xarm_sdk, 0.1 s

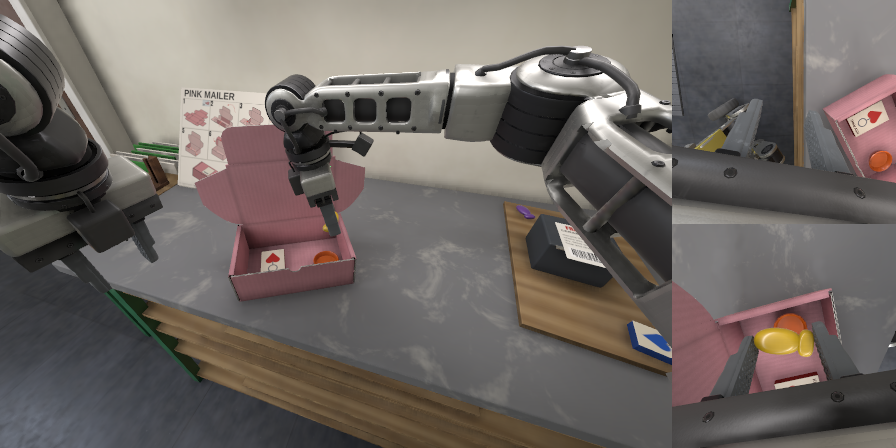R 492 -83 928, -2 -24 -97, -100 4 1, 55. L 371 193 989, 15 16 -98, 73 -68 0, 44. Base. Head -11 39. Camera 124 -17 1216, 76 -15 -63, -20 -98 0
right.set_servo_cartesian([491.8, -82.8, 928.3, 179.5, -13.8, -92.4])
right.set_gripper_position(428)
left.set_servo_cartesian([371.0, 193.2, 989.5, 180.0, -12.8, 46.8])
left.set_gripper_position(337)
base.move(0.0, 0.0, 0.0)
head.move(-11.5, 38.9)

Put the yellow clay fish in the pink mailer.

right.set_servo_cartesian([494.1, -30.3, 907.3, 180.1, -13.4, -91.0])
right.set_gripper_position(391)
left.set_servo_cartesian([370.9, 193.2, 989.3, 180.0, -12.7, 46.8])
head.move(-11.4, 39.0)
